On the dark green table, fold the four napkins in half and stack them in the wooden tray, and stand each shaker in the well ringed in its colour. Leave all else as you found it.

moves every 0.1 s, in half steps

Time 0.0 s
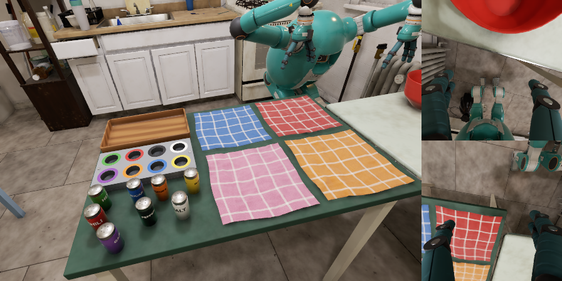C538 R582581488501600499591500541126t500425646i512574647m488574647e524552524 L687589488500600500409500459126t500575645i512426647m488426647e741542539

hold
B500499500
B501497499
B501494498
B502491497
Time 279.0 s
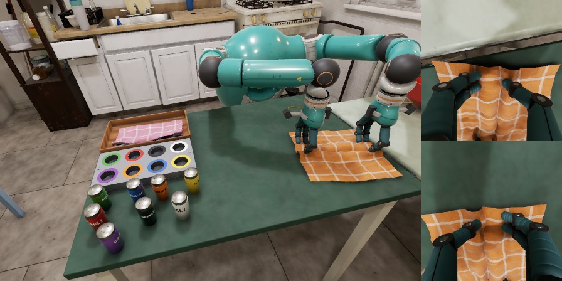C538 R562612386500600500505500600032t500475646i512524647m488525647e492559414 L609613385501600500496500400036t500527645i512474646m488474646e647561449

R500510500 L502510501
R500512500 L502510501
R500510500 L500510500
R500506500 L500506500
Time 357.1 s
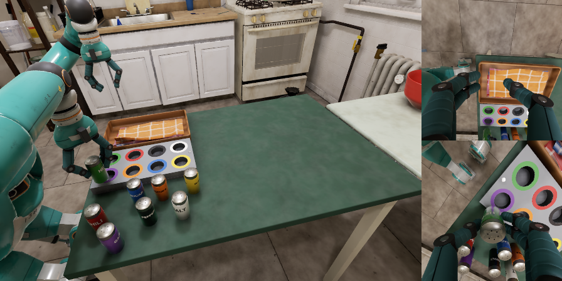C538 R412594355500600500556500583030t500476645i512524646m488523647e426538282 L396574438500600500598500519040t500529645i512472647m488472646e350549488

R493500546
R493498546
R491500546
R492500544
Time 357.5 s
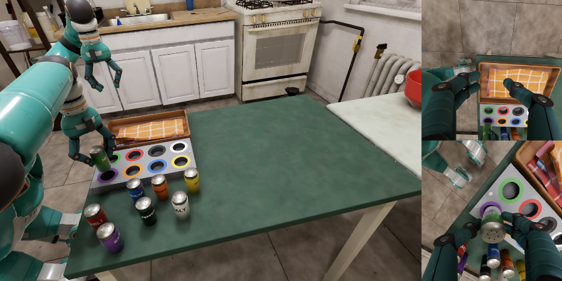C538 R410594366500600500555500583030t500476645i512524646m488523647e427537293 L396574438500600500598500519040t500529645i512472647m488472646e350549488

R493502542
R493502540502500501500
R493502535e496492532
R494504530
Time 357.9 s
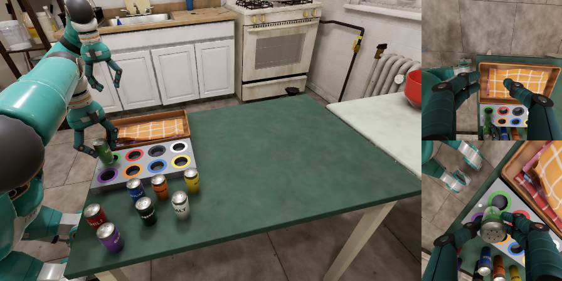C538 R409594374500600500556500583030t500476645i512524646m488523647e427537302 L396574438500600500598500519040t500529645i512472647m488472646e350549488

R494504523
R496506520
R497510516
R498514512
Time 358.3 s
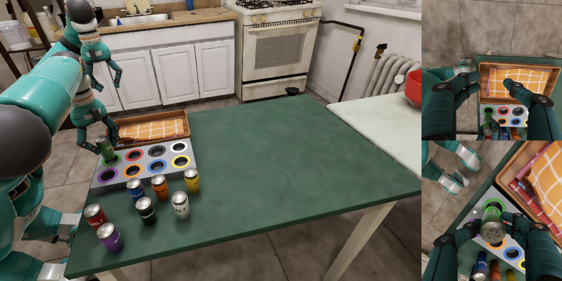C538 R408596379500600500556500583030t500476645i512524646m488523647e427537306 L396574438500600500598500519040t500529645i512472647m488472646e350549488

hold
hold
R500500500
R500500500
hold
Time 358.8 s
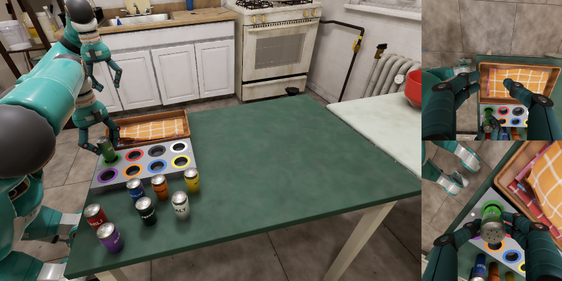C538 R408597380500600500556500583030t500476645i512524646m488523647e427538307 L396574438500600500598500519040t500529645i512472647m488472646e350549488

R500502500
R500506500
R500508500
R500506500
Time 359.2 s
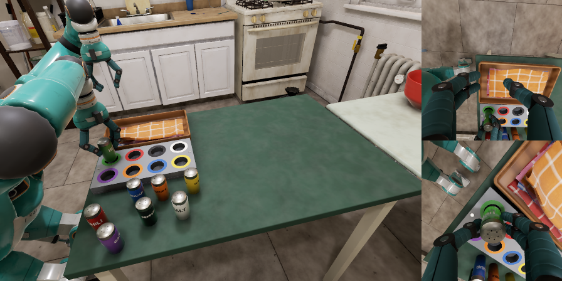C538 R408598380500600500556500583030t500476645i512524646m488523647e428538307 L396574438500600500598500519040t500529645i512472647m488472646e350549488

R500508500
R498510499
R498510499
R500510500
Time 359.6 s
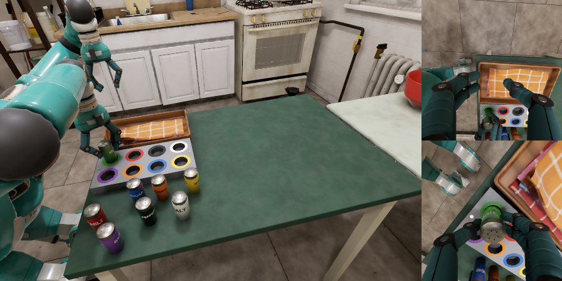C538 R408601380500600500556500583030t500476645i512524646m488523647e428539308 L396574438500600500598500519040t500529645i512472647m488472646e350549488

R500512500
R500512500
R500512500
R500510500
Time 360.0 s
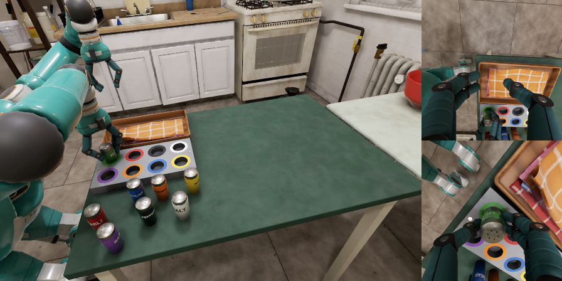C538 R408603380500600500556500583030t500476645i512524646m488523647e429541308 L396574438500600500598500519040t500529645i512472647m488472646e350549488

R500508500
R500506500
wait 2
R500502500t500510497i500492498m500491498
Rt500503499i500497499m500497499
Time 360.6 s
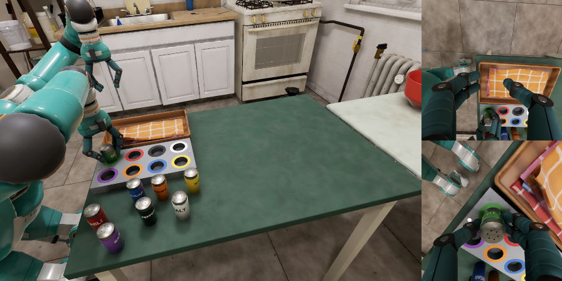C538 R408604380500600501556500583032t500475645i512524646m488524647e429541308 L396574438500600500598500519040t500529645i512472647m488472646e350549488

Rt500499500i500501500m500501500
Rt500498500i500502500m500502500
Rt500497500i500503500m500503500
Rt500496500i500504500m500504500
Rt500491500i500509500m500509500
Ri500507500
Rt500495500
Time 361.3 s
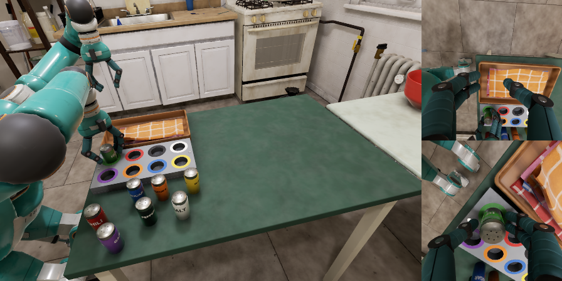C538 R408605380500600500556500583048t500467645i512532647m488532647e429541308 L396574438500600500598500519040t500529645i512472647m488472646e350549488

hold
hold
hold
R500490500
R500482500
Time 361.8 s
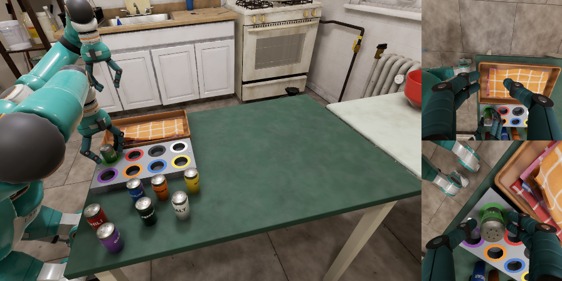C538 R408603380500600500556500583051t500465645i512534646m488534647e429541308 L396574438500600500598500519040t500529645i512472647m488472646e350549488

R500476500
R500474500
R500470500
R502468501
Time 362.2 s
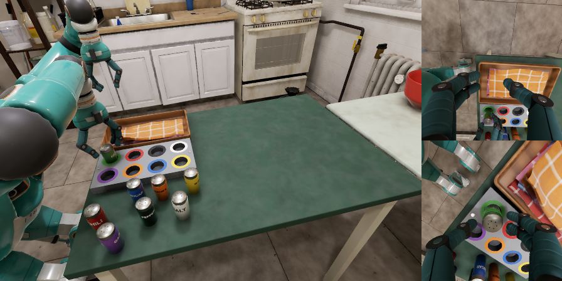C538 R408598380500600501556500583051t500465645i512534646m488534647e428539307 L396574438500600500598500519040t500529645i512472647m488472646e350549488

R505466497e491482497
R510466495e490480491
R520472485
R530480478
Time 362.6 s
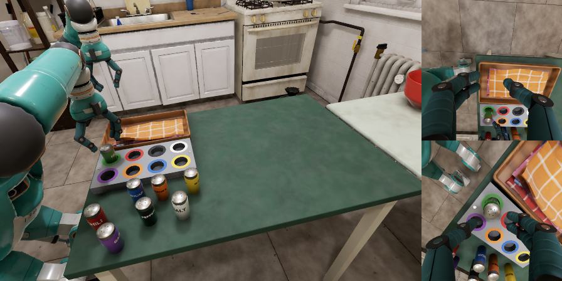C538 R410591378500600501555500583051t500465645i512534646m488534647e426535305 L396574438500600500598500519040t500529645i512472647m488472646e350549488

R536488474
R537494472
R539498473
R541498471
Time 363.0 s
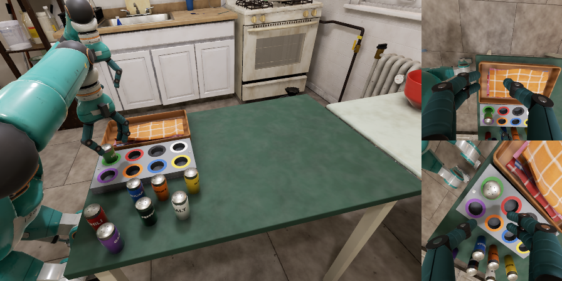C538 R419589372500600501556500583051t500465645i512534646m488534647e427537298 L396574438500600500598500519040t500529645i512472647m488472646e350549488

R544498470
R544498468
R545498466
R546500469
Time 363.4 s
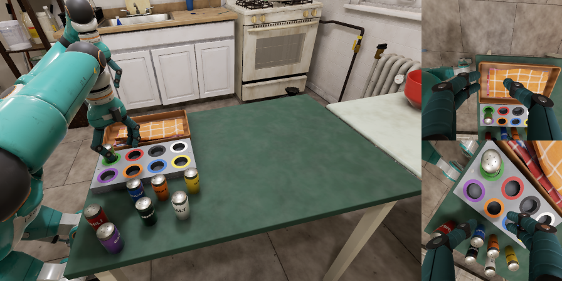C538 R428589365500600501556500583051t500465645i512534646m488534647e428540290 L396574438500600500598500519040t500529645i512472647m488472646e350549488

R546502469e498504474
R547502467
R544500468
R544502468
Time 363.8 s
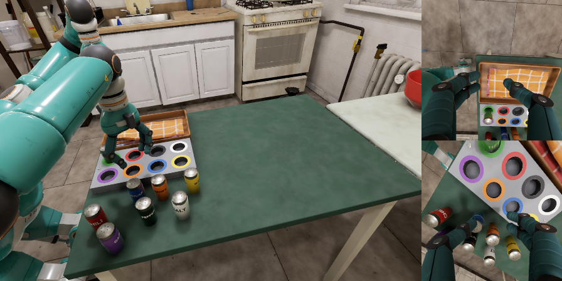C538 R440589357500600501556500583051t500465645i512534646m488534647e428542284 L396574438500600500598500519040t500529645i512472647m488472646e350549488

R544502470
R542504470
R539506471
R538508475
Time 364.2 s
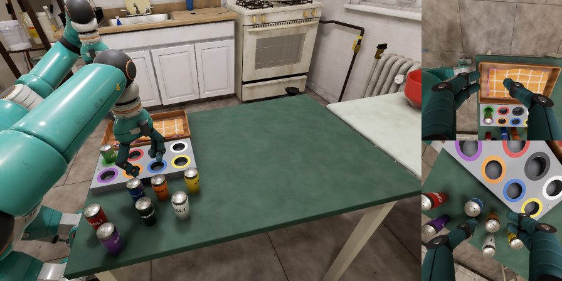C538 R448590351500600501556500583051t500465645i512534646m488534647e428544280 L396574438500600500598500519040t500529645i512472647m488472646e350549488

R533514477
R528522480
R519532487
R508536494e502510494
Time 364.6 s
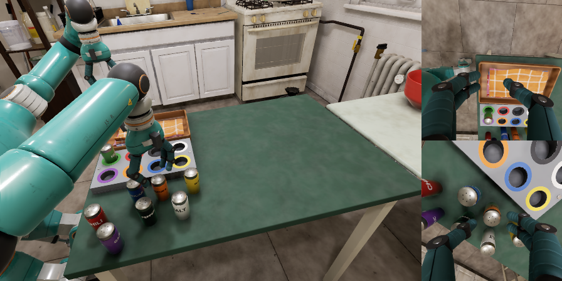C538 R454596347500600500556500583051t500465645i512534646m488534647e429548277 L396574438500600500598500519040t500529645i512472647m488472646e350549488

R503536499
R500532500
R500530500
R498528499
